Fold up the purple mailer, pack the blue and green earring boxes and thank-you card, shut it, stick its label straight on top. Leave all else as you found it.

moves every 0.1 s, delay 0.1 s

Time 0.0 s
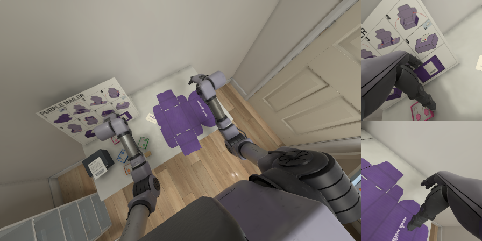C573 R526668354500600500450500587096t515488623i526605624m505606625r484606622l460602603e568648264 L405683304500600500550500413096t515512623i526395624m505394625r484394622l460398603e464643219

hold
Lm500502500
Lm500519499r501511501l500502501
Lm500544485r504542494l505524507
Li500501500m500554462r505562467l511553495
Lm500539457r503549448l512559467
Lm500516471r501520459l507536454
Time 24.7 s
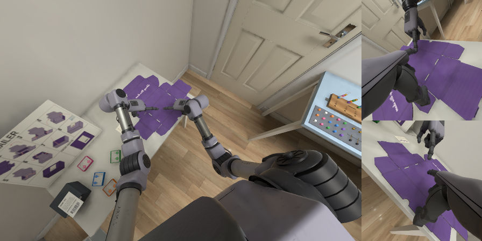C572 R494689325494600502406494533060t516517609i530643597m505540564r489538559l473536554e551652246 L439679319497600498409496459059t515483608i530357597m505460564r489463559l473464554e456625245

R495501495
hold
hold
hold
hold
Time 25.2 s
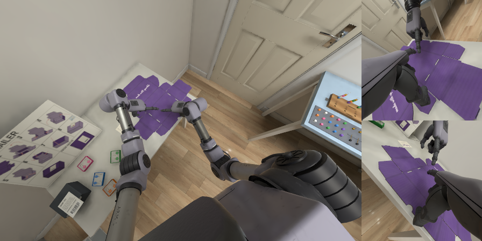C572 R492689323492600503405491530060t516517609i530643597m505540564r489538559l473536554e549652243 L439679320497600498409496459059t515483608i530357597m505460564r489463559l473464554e456625245

R500500500 Lt500500501i500501502
Lt500504507i499508510m500502510r500501504
Lt500513514i498518517m500492537r501502523l501504512
Lt500524514i497527521m500464555r499476556l500495539
Lt500524507i497525516m500441546r496439557l493463552
Li498519510m500449521r495437534l487435534
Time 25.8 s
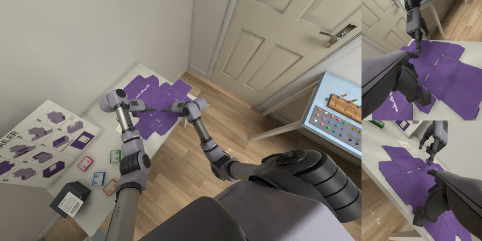C572 R492689323492600503405492530060t516517609i530643597m505540564r489538559l473536554e549652243 L439679319497600498409496459069t515497623i528375614m505451604r490464589l474468572e456625245

Lt500506499i499511505m500472504l488442508
Lm500485499r498482498l494471494
Lr499490498l498490495
Lm500495500 B501499500
B505493500
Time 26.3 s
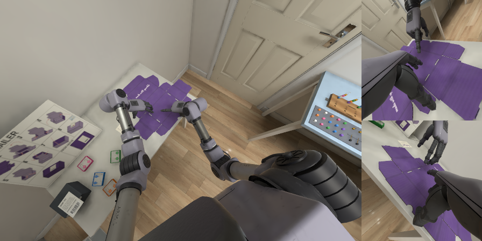C572 R492689323492600503405492530060t516517609i530643597m505540564r489538559l473536554e549652243 L439679319497600498409496459096t515512623i526394624m505395625r484396622l461402605e456625245

B511482501
B516474501
B515475500
B508486500
hold
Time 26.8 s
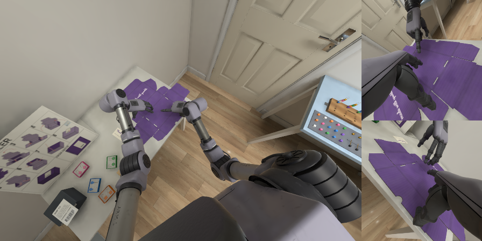C571 R493687326492600503405492531060t516517609i530643597m505540564r489538559l473536554e549650245 L441677324497600498408497460096t515512623i526395624m505393625r484394621l461401605e456623248

hold
hold
hold
hold
hold
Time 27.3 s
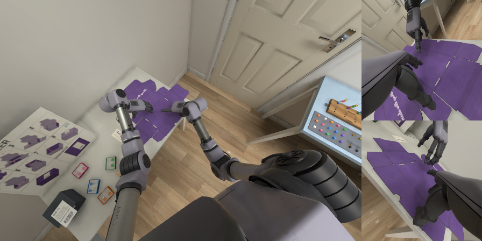C572 R495687323492600503405492531060t516517609i530643597m505540564r489538559l473536554e551650243 L443678321497600498409496460096t515512623i526395624m505393625r484394621l461401605e459623246

hold
hold
L500511500
L500522500
L500526499
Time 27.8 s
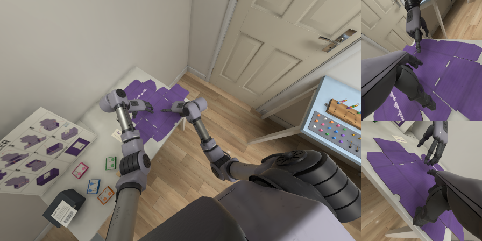C572 R495687323492600503405492531060t516517609i530643597m505540564r489538559l473536554e551650243 L443679321497600498409496460096t515512623i526395624m505393625r484394621l461401605e459623246

L500521500501500500500
L500516500
L500512500
L500511500
L499510500
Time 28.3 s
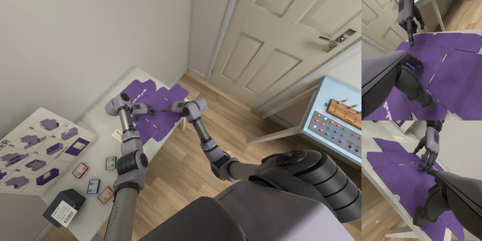C572 R495687323492600503405492531060t516517609i530643597m505540564r489538559l473536554e551650243 L443689320497600499408497460096t515512623i526395624m505393625r484394621l461401605e457622246

L497507499500498500500
L495507497499496501500
L493506496499495502500
L491505495499494502500m500504502
R500503500 L491505495498494502500m500507502
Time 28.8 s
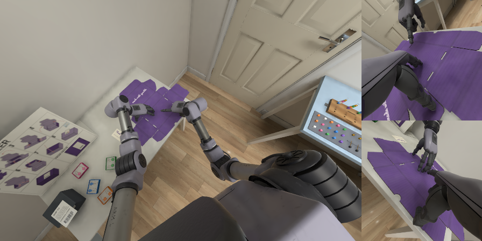C572 R495687323492600503405492531060t516517609i530643597m505540564r489538559l473536554e551650243 L441691320499600500410499457096t515512623i526395624m505388624r484394621l461401605e455623245

R500507499 L492505495498495502500m500510503
R499509499 L494506496m500513503
R499510499 L496509496m500515503
R500509499 L497511497498499503500m500516504
R500507499 L497512497m500518504
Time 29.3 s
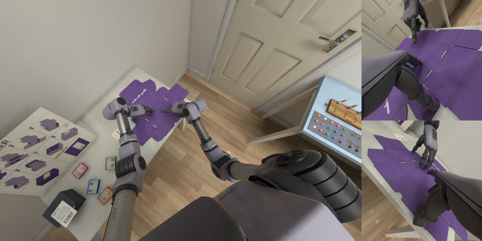C572 R495691323492600502405492531060t516517609i530643597m505540564r489538559l473536554e552650243 L439692319500600500412500452096t515512623i526394624m505385623r484394621l461401605e454624243

R500504499 L497512496m500520504
Lm500521504
Lm500522504
Lm500523504
Lm500525505
Lt499498501m500526505
Lt499497501m500527505
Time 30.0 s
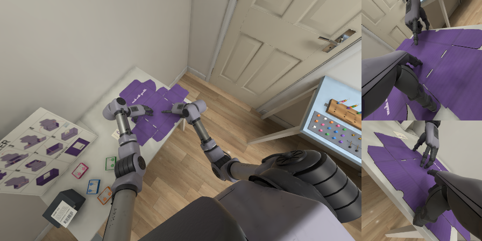C572 R495693323492600503405492531060t516517609i530643597m505540564r489538559l473536554e552650242 L439692320501600501412501453096t516514622i526395624m505387623r484394621l461401605e454624243

R499500498 Lm500528505
Lm500529504
Lt499496501m500530504
Lm500531504
Li500499500m500532504
R501501498500501500500 Lt499495502m500533503
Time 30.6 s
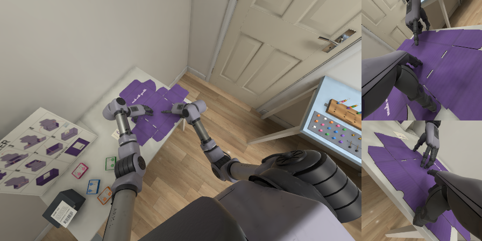C572 R495693323492600503405492531060t516517609i530643597m505540564r489538559l473536554e552650242 L440692320501600502412502453096t515514622i526395625m505388624r484394621l461401605e454624243

R503502496500503500500 Lm500533503
R505504494500505500500 L495513494
R506506494500505500500 Lm500532502
R504506495500505500500 Lt500495501
R503506496500504500500 Lm500533501
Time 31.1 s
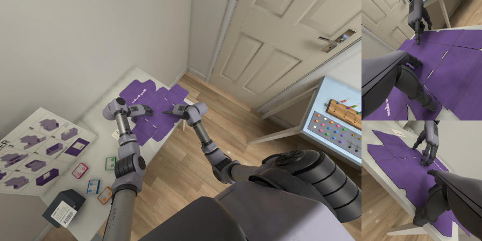C572 R497694322492600503407492536060t516517609i530643597m505540564r489538559l473536554e553651239 L440691320502600502412502453096t515513623i526396625m505391625r484394621l461401605e454624243

R500505497
R498503499 Lt500496501
R496502500
R495502502 Lm500530502
R495501502502500504500 Lt500496501
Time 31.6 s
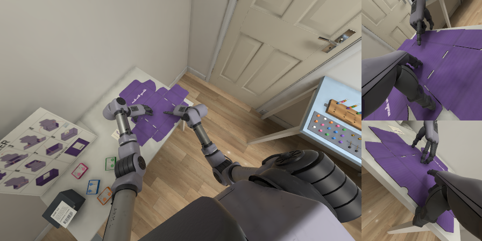C572 R498695321493600504408492539060t516517608i530643597m505540564r489538559l473536554e553651237 L440691320501600502412502453096t515511623i526396625m505393624r484394621l461400604e454624243

R497500500504500510500
R500498497506500515500 Lm500527502
R501497497508500519500 Lt501497501
R501496496509500521500 Lt501497500m500526502
R502496496509500521500 Lt501498500
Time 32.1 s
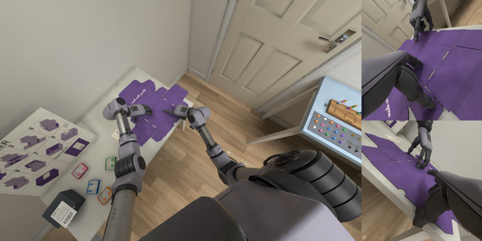C572 R496694322475596511412472538061t516515608i530643597m505540564r489538559l473536554e561651235 L439691321501600502412502453096t515510623i526396625m505396625r484394621l461400604e454624243

R503497496505500514500 Lm500525503
R504500495500500501500
R501505495494499486500 Lm500524502
R497510497488500473500 Lm500523502
R495510501488500472500
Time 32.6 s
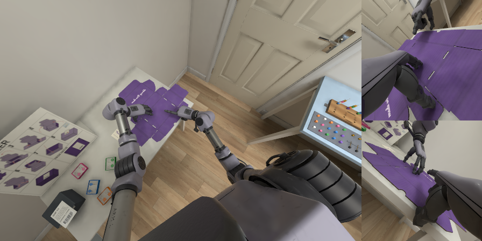C572 R497693321465592515415462536060t516517609i530643597m505540564r489538559l473536554e568651233 L439691321501600503412503452096t515509623i526396625m505396626r484394621l461400604e454624243

R493507502492500482500 Lm500522502
R494504502
R496502501500500501500 Lm500522502
R498499499504500508500 Lm500521502
R500497498507500515500
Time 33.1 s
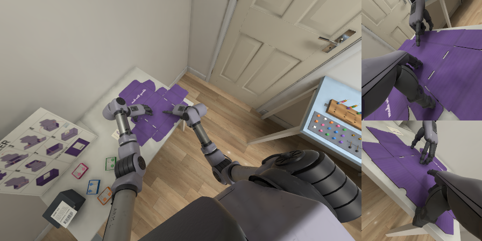C572 R496695322490599504409489539061t516516608i530643597m505540564r489538559l473536554e553651238 L439691321501600503412502453096t515508623i526396625m505396626r484394621l461400604e454624243

R500496498507500516500 Lm500520503
R500495498505500513500
R499494499503500508500 Lm500519503
R498492500
R496490501501499502500 Lt501500500m500519502
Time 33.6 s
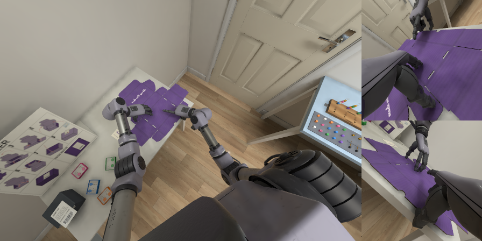C572 R496692323470595513413467537063t516514609i530643597m505540564r489538559l473536554e563651235 L439691321501600503412502452096t515508623i526396625m505395626r484394621l461399604e454624243

R495489501500496501500
R496490500500494500500 Lm500519502
R495490500500493500500
R493490502499492500500 Lm500518503
R493489504499491499500
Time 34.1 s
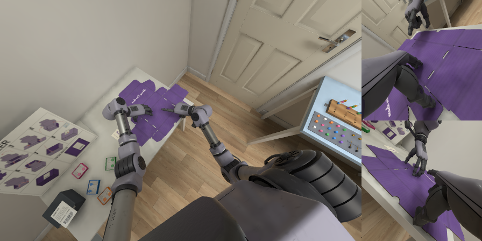C572 R494687323468594512411466531060t516517609i530643597m505540564r489538559l473536554e563651238 L439691320501600502412502453096t516508623i526396625m505395625r484394621l461399604e454624243

R493489506499491498500 Lm500518503
R492489507499490497500
R490489509499489498500 Lm500517503
R489490510500488499500
R489493512500489500500
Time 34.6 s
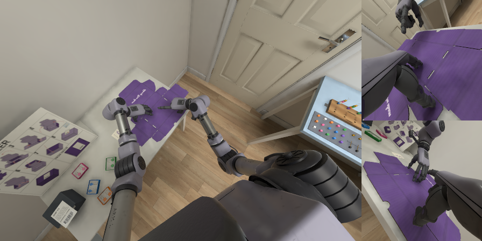C572 R489681327470595505406469515060t516517609i530643597m505540564r489538559l473536554e560651250 L439691320501600502412502453096t516508623i526396625m505394625r484394621l461399604e454624243

R489498515500489500500
R492501513499492500500
R496501506
Lm500517502
Lm500516502
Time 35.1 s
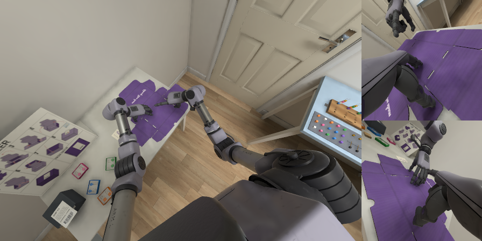C572 R485679334469595500405469501060t516517609i530643597m505540564r489538559l473536554e556648263 L439691320501600502412502453096t516508623i526396625m505394625r484394621l461399604e454624243

hold
Lm500516503
hold
R500502497
hold
hold
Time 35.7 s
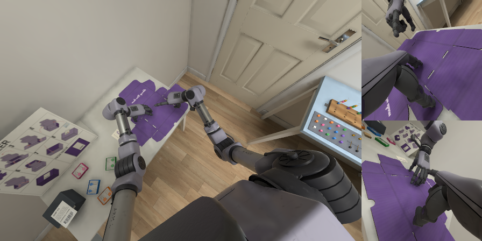C572 R485679334469595500405469501060t516517609i530643597m505540564r489538559l473536554e556648263 L439691320501600502412502453096t516508623i526396625m505394625r484394621l461399604e454624243

hold
Lt499500500
Lt499500500m500516503
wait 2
R505506493500504498500 L499514492m500516504
R510512487499509495500 L500514492t500501500
R516519479498514492500 L502514492m500515504
R518522477498518490500 L503514492
R519522477498518489500 L503514491
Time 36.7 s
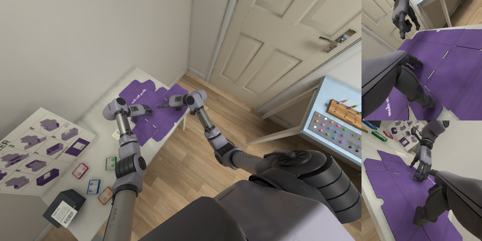C572 R489684330475597502404475512060t516517609i530643597m505540564r489538559l473536554e557650255 L439691320501600503412502452096t515508623i526396625m505395626r484394621l461399604e455625243

R517519480498515491500 Lt500503500
R514515484499512493500 Lm500513503
R511512487499510494500 Lt500503500m500512503
R506507492
R503503496 Lm500511502
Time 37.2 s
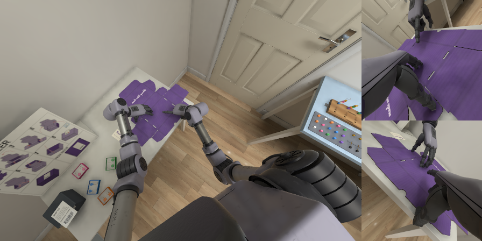C572 R497692321491599504408490538060t516517609i530643597m505540564r489538559l473536554e554651237 L440691320501600503413502451096t515512623i526396625m505396626r484394621l461399604e455626242

R502501498500500499500 Lm500511502
Lm500510502
Lm500509502
Lm500509502
Lm500509503
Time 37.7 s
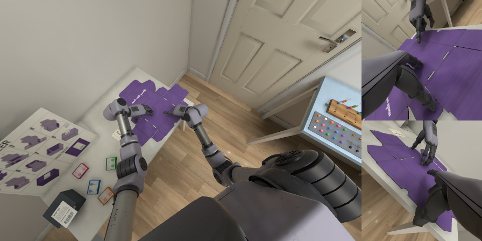C572 R498693320492600504408491539060t516517609i530643597m505540564r489538559l473536554e553651236 L440691320500600503413502451096t515512623i526396625m505396625r484394621l461399604e455626242

Lm500508503
R502502497
Lm500508503
Lm500508503
hold
L502514492m500507503
R501502498
R501505499
R500507499
